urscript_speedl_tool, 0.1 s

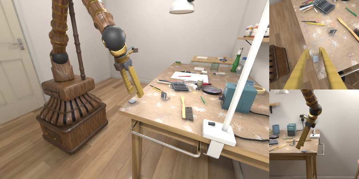R 4 297 650, 28 90 33, 75 1 -66, 51. Camera 352, 0 40 92, 100 0 0

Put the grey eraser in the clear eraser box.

speedl(in_tool([-0.085, 0.007, -0.049, -0.02, 0.58, -0.01]), a=5)
rq_move(161)
